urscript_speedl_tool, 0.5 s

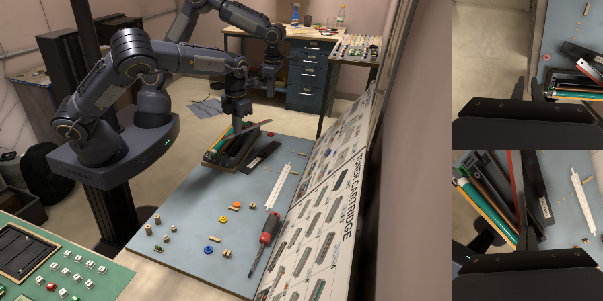R 27 504 883, 3 100 -2, 59 -4 -81, 1. L 168 470 1116, -1 100 0, -41 -1 -91, 14. Base. Camera 636, -1 55 83, 100 2 0

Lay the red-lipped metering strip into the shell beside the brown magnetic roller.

speedl(in_tool([-0.021, -0.032, 0.058, 0.06, -0.02, -0.87]), a=5) # right
rq_move(255) # right
speedl(in_tool([0.000, 0.000, 0.000, 0.00, 0.00, 0.00]), a=5) # left
rq_move(221) # left
set_base([0.000, 0.000, 0.000])
